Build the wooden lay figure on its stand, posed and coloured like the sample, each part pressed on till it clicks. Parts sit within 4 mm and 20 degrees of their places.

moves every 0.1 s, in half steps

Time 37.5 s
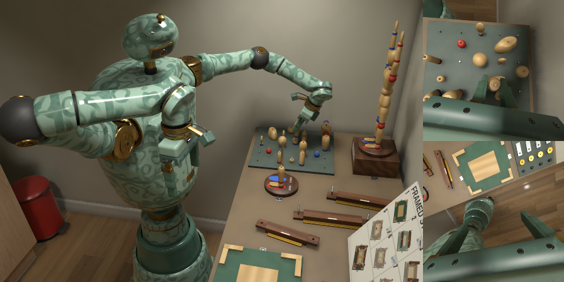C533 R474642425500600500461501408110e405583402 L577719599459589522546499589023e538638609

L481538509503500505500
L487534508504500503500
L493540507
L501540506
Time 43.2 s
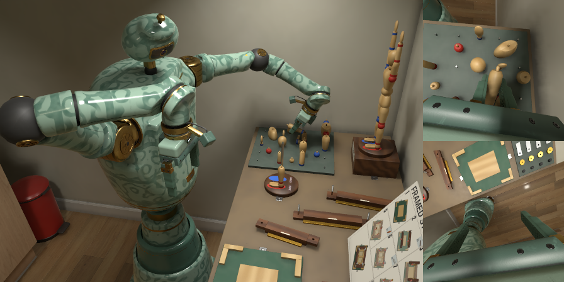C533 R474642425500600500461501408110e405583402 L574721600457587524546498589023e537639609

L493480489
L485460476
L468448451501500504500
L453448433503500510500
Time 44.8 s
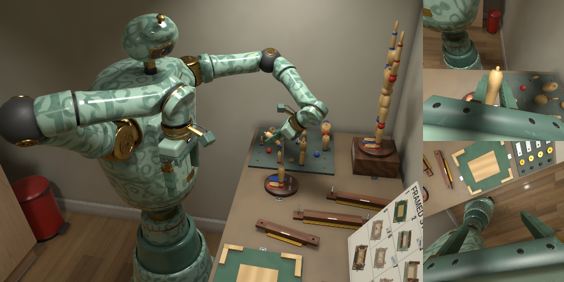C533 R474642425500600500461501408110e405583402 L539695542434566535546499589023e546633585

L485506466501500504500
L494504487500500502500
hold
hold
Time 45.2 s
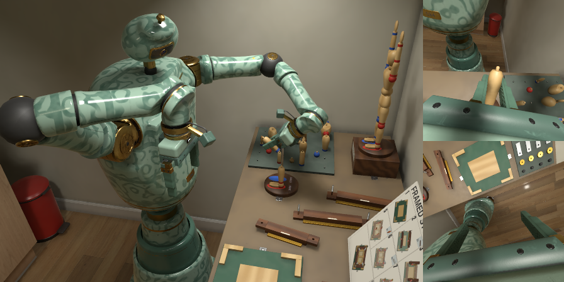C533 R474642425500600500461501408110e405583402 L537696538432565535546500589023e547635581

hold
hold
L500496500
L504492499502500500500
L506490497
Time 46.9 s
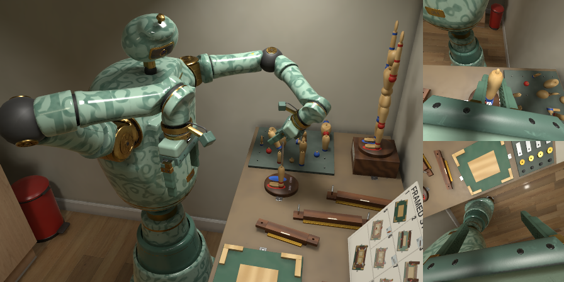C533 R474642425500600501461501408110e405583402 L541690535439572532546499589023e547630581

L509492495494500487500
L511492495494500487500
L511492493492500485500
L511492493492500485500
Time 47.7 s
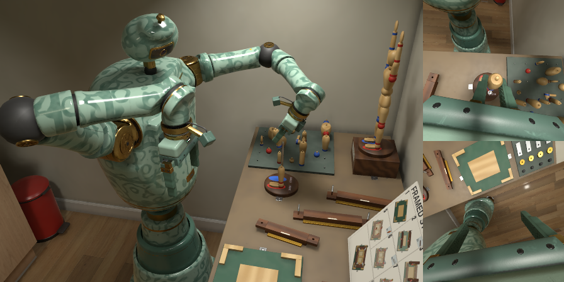C533 R474642425500600500461501408110e405583402 L545687533456587524545499589023e545627588

L513494492489500480500
L513494492489500480500
L509496495494500487500
hold
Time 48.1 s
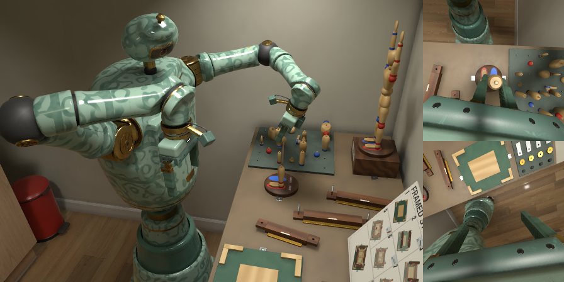C533 R474642425500600500461501408110e405583402 L547687532466592518546499589023e545627591

hold
L495500505
L488502516
L487516537500502500500
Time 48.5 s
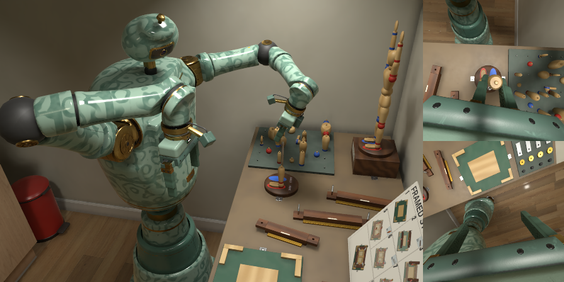C533 R474642425500600501461501408110e405583402 L547687533466592518545499589023e544627593

L490532555
L492554574500504502500
L492570584502504502500
L492582584502504502500
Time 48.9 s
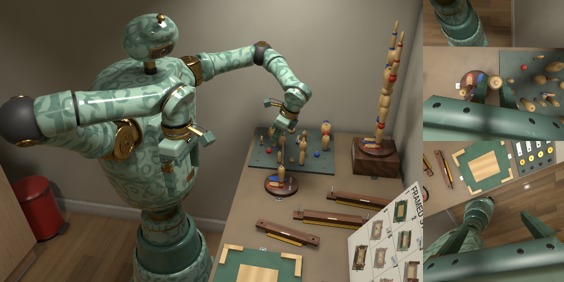C533 R474642425500600501461501408110e405583402 L545699549466592519548499588023e540631604

L493588578502504502500
L492594570
L493596564502502502500
L497584552500504500500
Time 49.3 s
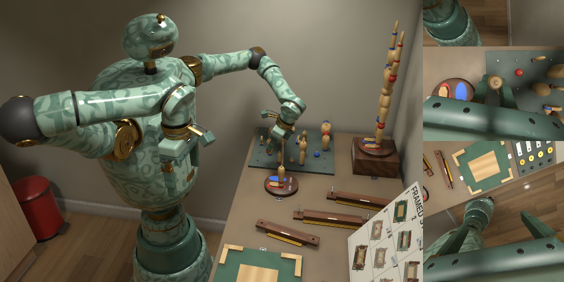C533 R474642425501600501461501408110e405583402 L544719563464591521550500587023e535639612

L498566540
L499536522
L499512508500500500500
L500500500
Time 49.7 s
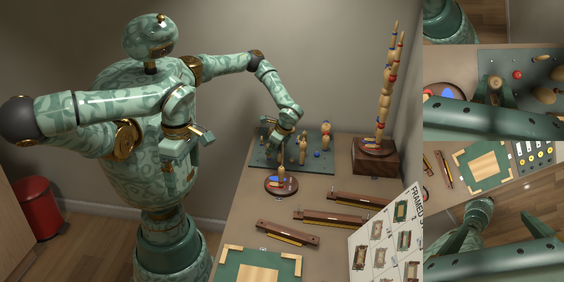C533 R474642425501600500461501408110e405583402 L543726568464591521551500586023e534642614

hold
L500500500
L502508498502500502500
L503516494503500506500
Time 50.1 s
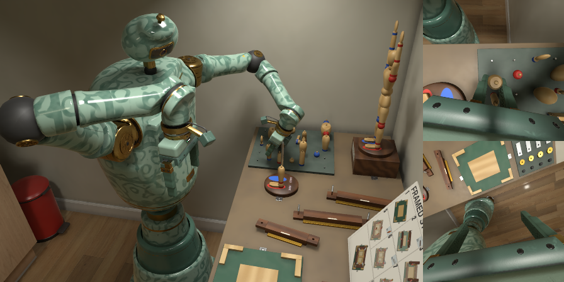C533 R474642425500600500461501408110e405583402 L544727567463591521551500586023e534643614

L503518496
L500514498502500502500
L498510500
L500506500
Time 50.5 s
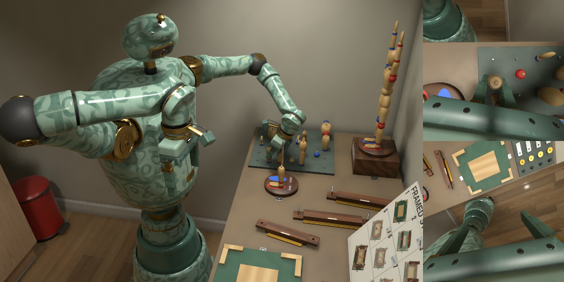C533 R474642425500600500461501408110e405583402 L544730567462590522551500586023e536645611

L500504500
L500504500
hold
hold
L500500500500500500500
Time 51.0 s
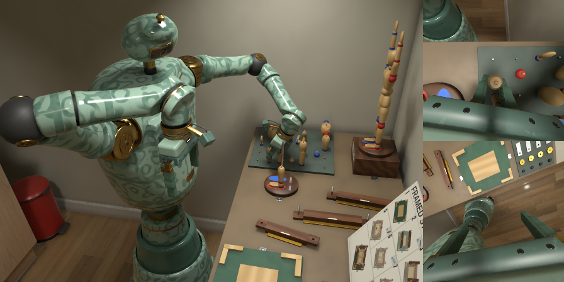C533 R474642425501600500461501408110e405583402 L544730567461589523551500586023e536645610

hold
hold
hold
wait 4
L500500500500500500540
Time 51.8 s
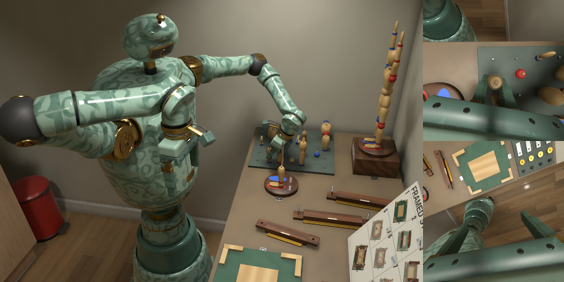C533 R474642425500600500461501408110e405583402 L544730567461589523551500586025e536645610

L500500500500500500540
L498498500500500500531
L498498500
L500494500
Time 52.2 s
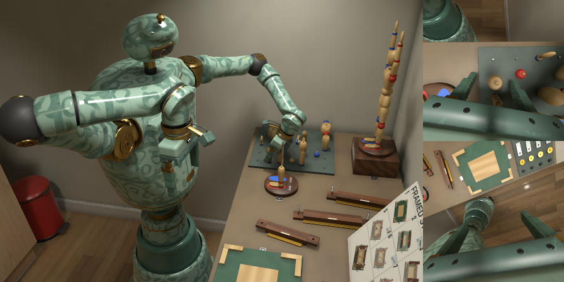C533 R474642425500600500461501408110e405583402 L544730567461589523551500586071e536645610

L500474500
L502452502498500498500
L509436509495498491500
L522434519492494487500
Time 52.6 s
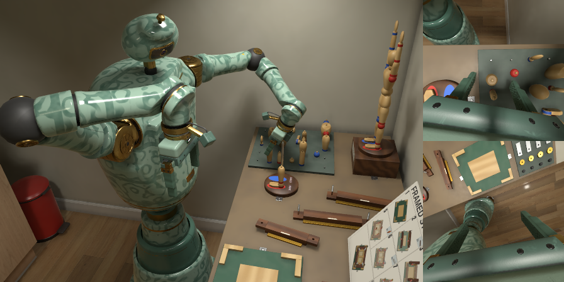C533 R474642425500600501461501408110e405583402 L545720568465591520550500587071e534641614

L543446536490492483500
L561466553491492481500
L574484567491492479500
L579498572491492479500
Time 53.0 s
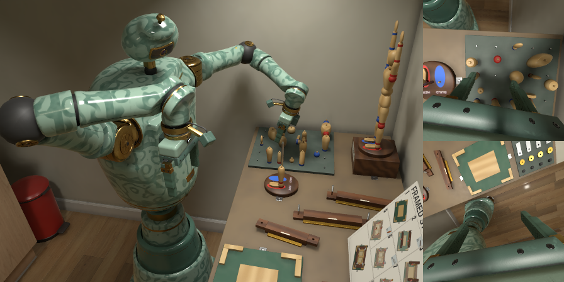C533 R474642425500600501461501408110e405583402 L559713579477597512545500590071e527636624

L579510574489492476500
L577522573489492476500
L577532573491492477500
L573536569493492477500
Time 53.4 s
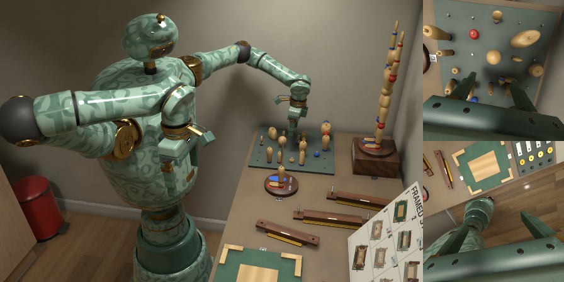C533 R474642425501600501461501408110e405583402 L575718594492600503539500592071e522637629

L563532557495494481500
L547524543496496487500
L525514524
hold
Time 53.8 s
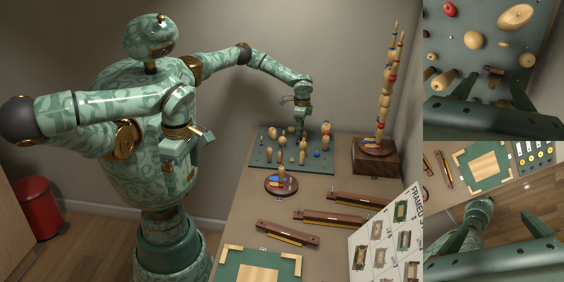C533 R474642425501600500461501408110e405583402 L583723601499600500537500593071e522639629

L500500500500500498500
hold
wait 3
L498500500
hold
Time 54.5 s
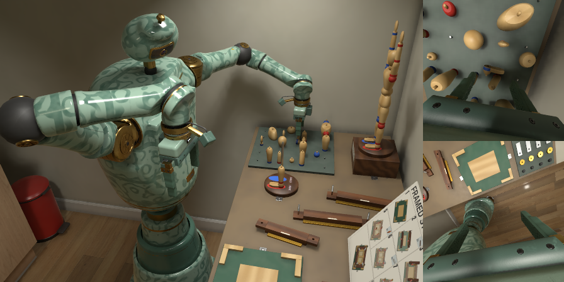C533 R474642425500600500461501408110e405583402 L583723601500600500537500593071e522639629

hold
L500504500
L500524500
L500544500
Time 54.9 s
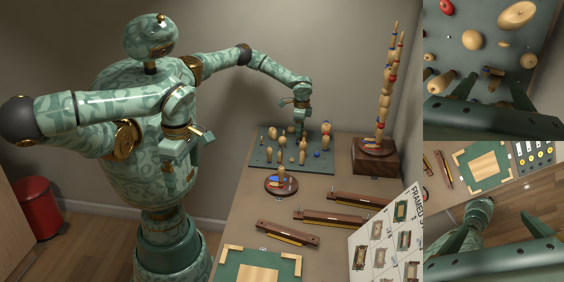C533 R474642425500600500461501408110e405583402 L583726601500600501537500593071e522640628

L500552498
L500550500
L500540500
L500530500
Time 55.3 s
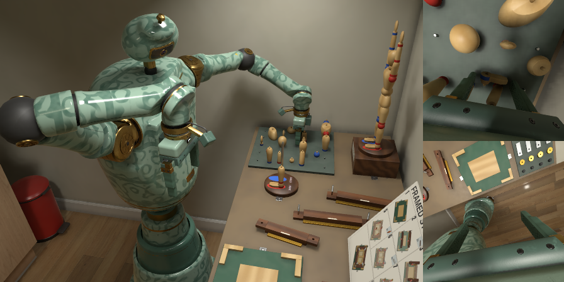C533 R474642425500600500461501408110e405583402 L583736601499600500537500593071e525644625

L500518500
L500510500
L500504500
hold
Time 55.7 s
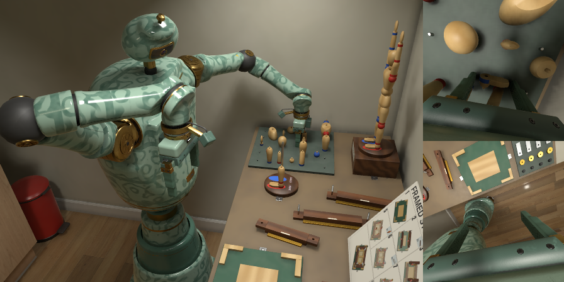C533 R474642425500600500461501408110e405583402 L583738601500600500537500593071e525645624

hold
L498498500500500500460
L498498500500500500460
L500500502500500498460
L500500502500500498490
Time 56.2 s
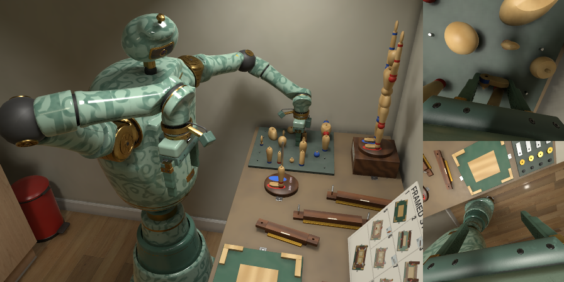C533 R474642425500600500461501408110e405583402 L583738601500600500537500593054e525645625

L500496500500500500490
L500474500498496498490
L502450498497488494500
L505428495496468483500
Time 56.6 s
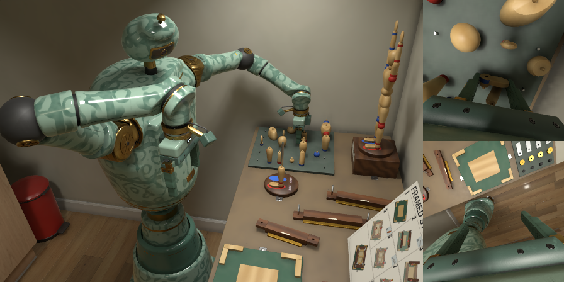C533 R474642425500600500461501408110e405583402 L583733601503600500533500594054e523643627

L510420487493450475500
L522424471494442469500
L530436456498442469500
L539452441502440468500e520488485
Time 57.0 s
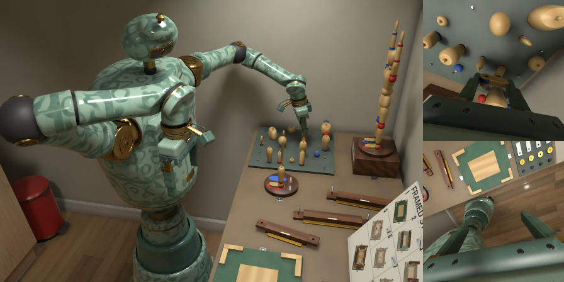C533 R474642426500600500461501408110e405583402 L587718596523597502496499600054e518639632

L542468433506440469500e541500463
L542480429508440469500e556508445
L538490431512440469500e567514426
L536500432516440470500
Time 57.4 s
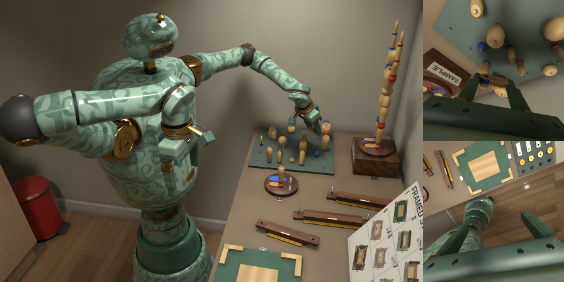C533 R474642425500600500461501408110e405583402 L596713582539590521454499589054e529639622

L532512432518440472500e577516383
L521530438521440477500e574510363
L511544447525440479500e564510341
L500556460527440480500e545524335
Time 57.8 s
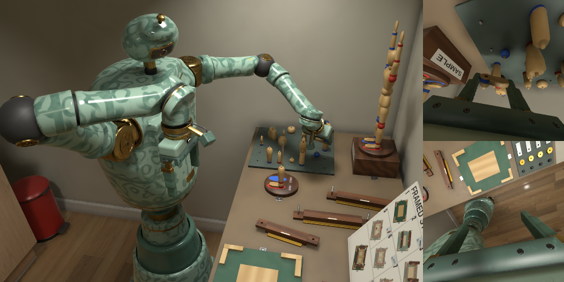C533 R474642425500600500461500408110e405583402 L600719569539577551421499562054e543642595

L491560466527442482500e521546335
L485556474524450487500
L485544480519462491500
L488526488511478495500
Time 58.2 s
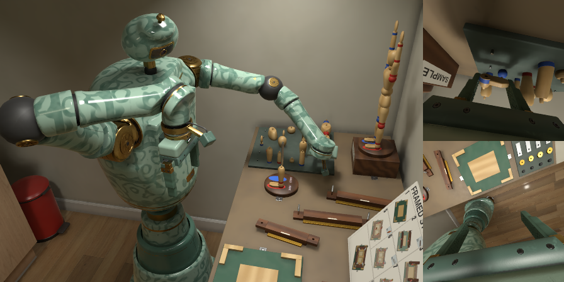C533 R474642425500600500461501408110e405582402 L598730563524562575405500530054e544654565

hold
hold
hold
hold
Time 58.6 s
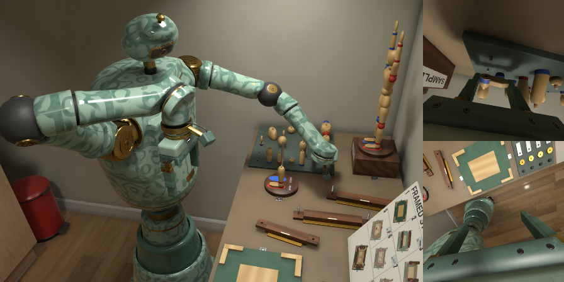C533 R474642425500600500461501408110e405583402 L598731562521561576404501526054e543656562

hold
L500508502
L500516502
L500520500
L500516500
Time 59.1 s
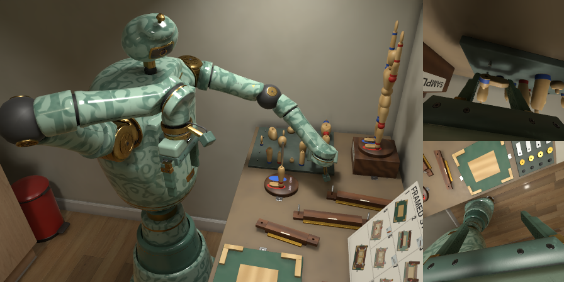C533 R474642425500600500461501408110e405583402 L598734563521561576404500526054e542658561

L500510500
L500506500
L500504500
L498504500
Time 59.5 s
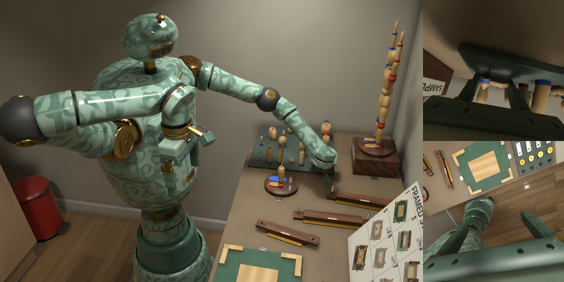C533 R474642425500600500461501408110e405583402 L598736562521561576404501527054e541660559

hold
hold
L498502502500500500515
hold
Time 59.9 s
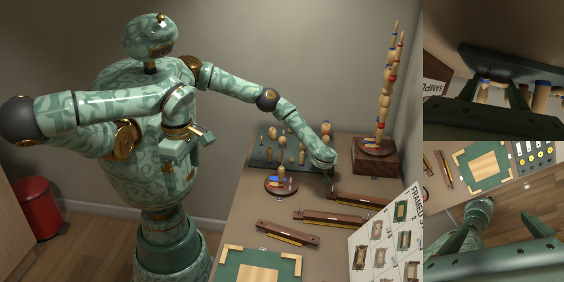C533 R474642425500600501461501408110e405583402 L598736562522561576404501527067e541660559

hold
L500498500
L502488500496500501500
L502470498492504503500
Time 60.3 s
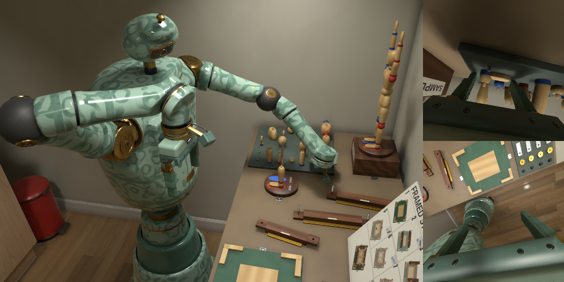C533 R474642425500600501461501408110e405583402 L598734563521562575404500527069e542659560

L500456498483510506500
L499450494475514509500
L497448494470518512500
L491448493468518512500
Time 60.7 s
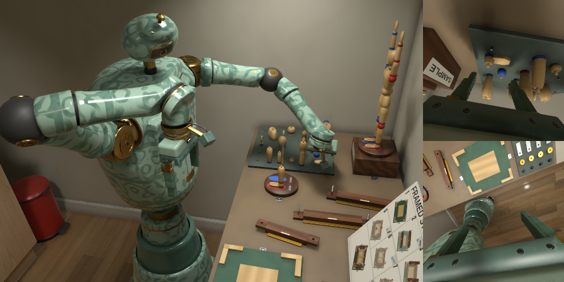C533 R474642425500600501461501408110e405583402 L598724561524576561407500538069e546647575

L478454495468518514500
L464460497468520516500
L454470500468520516500
L447478501469518518500
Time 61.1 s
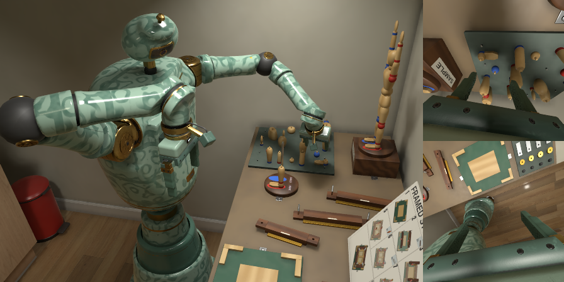C533 R474642425500600501461501408110e405583402 L590717561523590538413501550069e544639594

L443484500469520520500
L443488500471520520500
L439490502471520520500
L437492503473518522500
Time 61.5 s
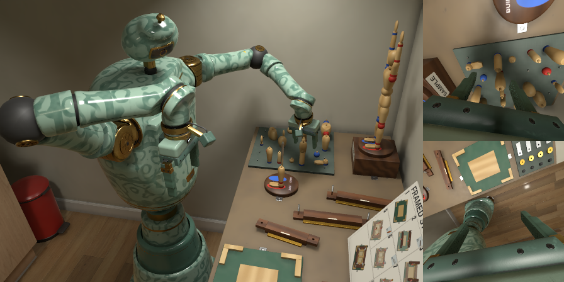C533 R474642425500600501461501408110e405583402 L578714561513598516421500562069e537637610

L439494504473518522500
L439498506472520524500
L436500507474520525500
L436500507476520525500
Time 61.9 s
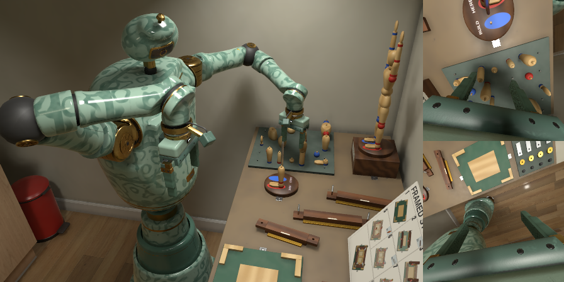C533 R474642425500600501461501408110e405583402 L565714562497600497431500572069e529637621

L436502509476518527500
L436502509476518527500
L436502509478520527500
L436502511480520529500
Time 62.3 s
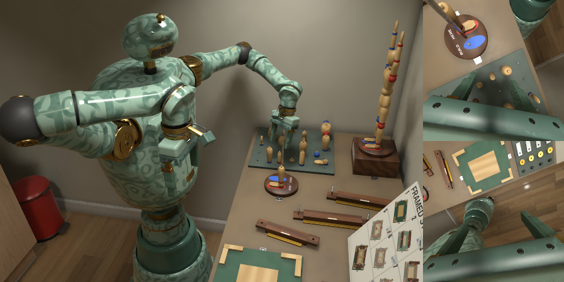C533 R474642425500600501461501408110e405583402 L554714564480597485440500580069e523638628

L442502510482518528500
L452500510487514522500
L467498507490510515500
L483498504
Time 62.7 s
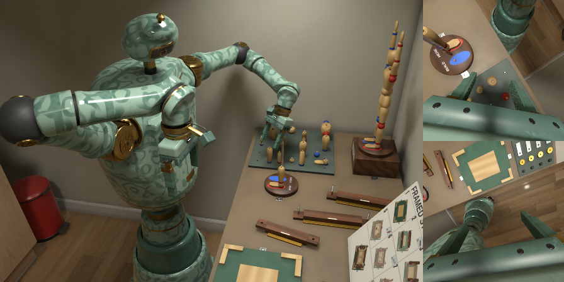C533 R474642425500600501461501408110e405583402 L543714566462590477449500586069e520639630

L496500499499502504500
hold
L500500500
hold
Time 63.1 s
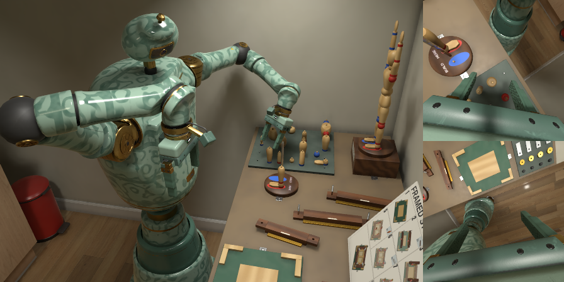C533 R474642425500600500461501408110e405583402 L543715566461589478450499586069e521639630

hold
L498516500500496500471
L498534500500494500500
L498548500500494500500
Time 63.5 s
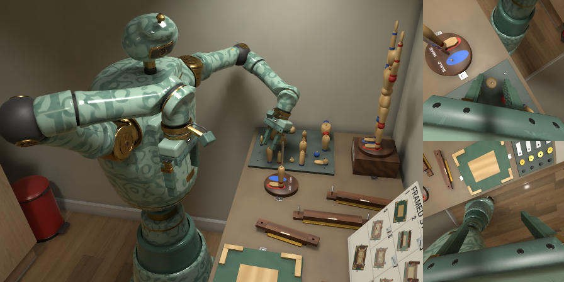C533 R474642425500600500461501408110e405583402 L543719566461589477448499585040e521640630

L500550500
L498544502
L498532502
L500518500e505500497
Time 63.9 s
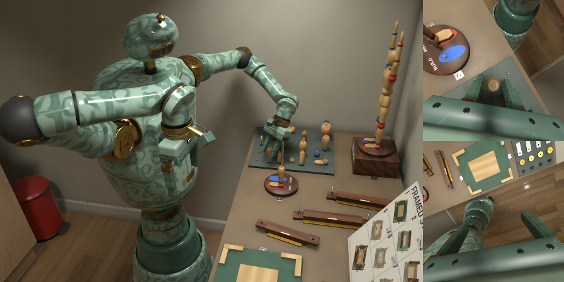C533 R474642425500600500461501408110e405583402 L543727566461589477447499585040e522643628

Le502498498
hold
hold
L498500502500500498460
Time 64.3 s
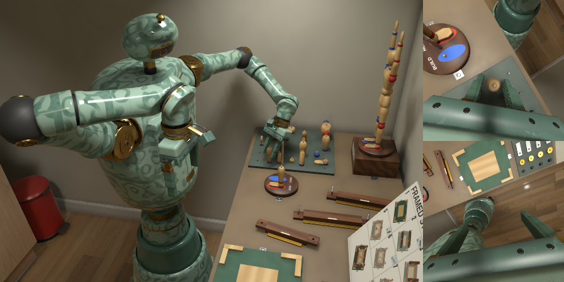C533 R474642425500600500461501408110e405583402 L543728566462589477447499585040e523643627

hold
L500498500
L500498500
L500494500
L502470500498494500500
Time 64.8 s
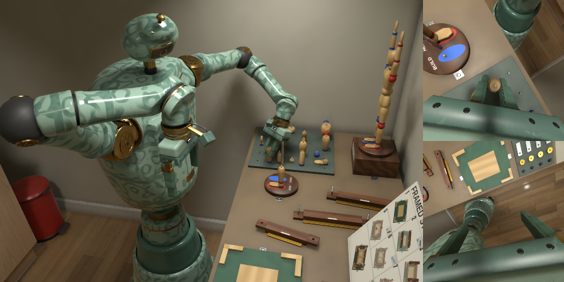C533 R474642425500600500461501408110e405583402 L543727566462590477447500585023e523643628

L508440497498488500500
L521418495500478502500
L535410493500470502500
L564422489500466502500
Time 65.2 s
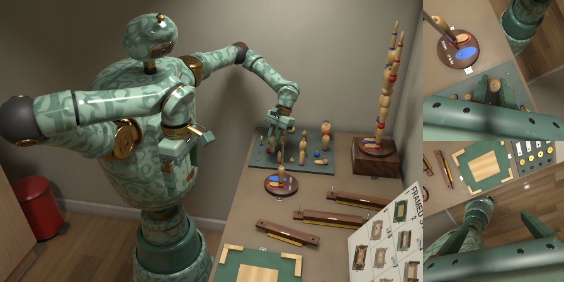C533 R474642425500600500461501408110e405583402 L547713565466589471435500576023e519638631

L589440484500466500500
L608466481500464500500e541490463
L616486480500464500500e547498454
L618508480500462498500e550510444
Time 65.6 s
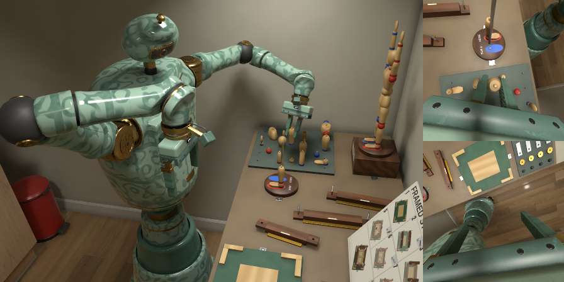C533 R474642425500600500461501408110e405583402 L568704561474589463418499557023e526637625

L616528482500462498500
L615544486500462498500
L609552487500462498500
L594550489500468498500
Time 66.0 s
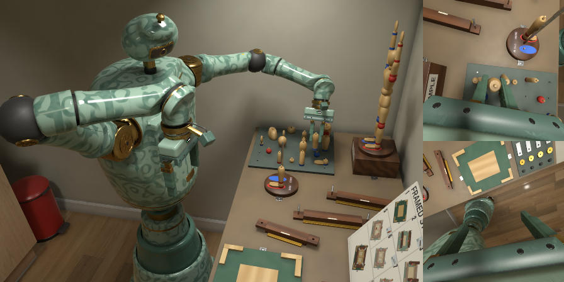C533 R474642425501600500461501408110e405582402 L591711558484589457406499533023e536642610

L572542492502474498500
L541526496503484496500
hold
L500504502500500498500
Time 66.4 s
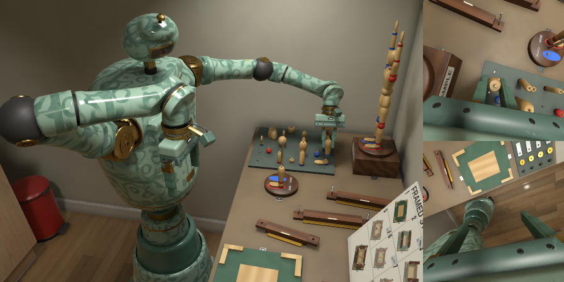C533 R474642425500600500461501408110e405582402 L601717556490589456402500522023e540646601

hold
hold
L496512497501500504500
L493522495501500506500
